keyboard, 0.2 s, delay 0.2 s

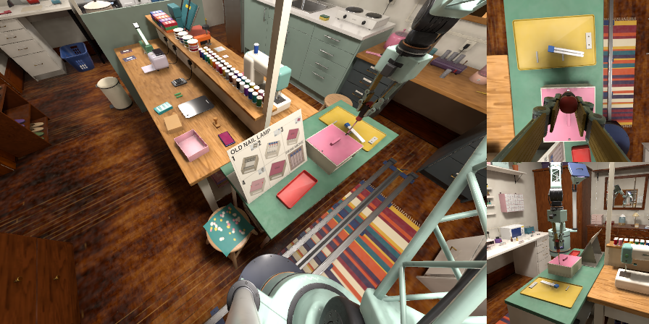R 572 496 624, 0 100 0, 43 0 -90, 31. Base. Camera 1565, 0 83 55, 100 0 0

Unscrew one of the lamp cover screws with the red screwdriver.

> a1 q18 x31
